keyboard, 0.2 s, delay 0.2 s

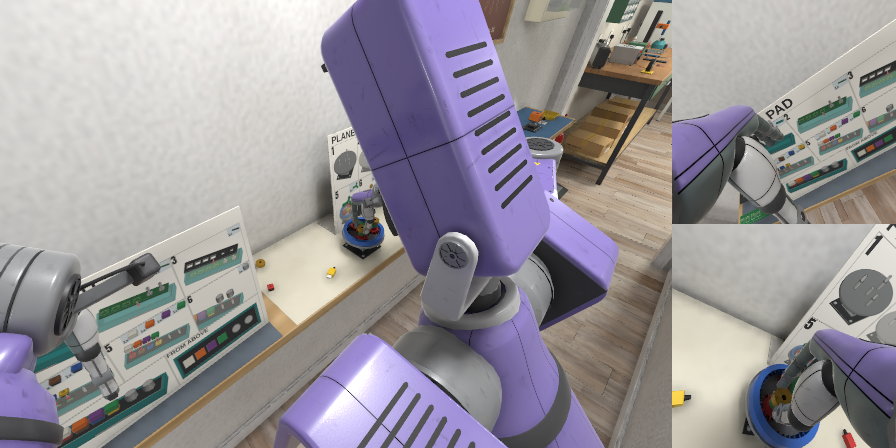R 82 566 733, -1 100 0, -50 -1 87, 9, tips 10 30 124, 17 63 126, 6 45 63, -10 43 56. L -278 371 227, 0 100 0, 76 0 -65, 96, tips 15 12 123, 21 -106 124, 4 -106 125, -13 -107 122. Base. Camera 1544, 2 61 80, 100 -3 0

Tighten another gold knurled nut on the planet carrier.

R> z5 thumb 1 -5 -1 index 0 5 -1
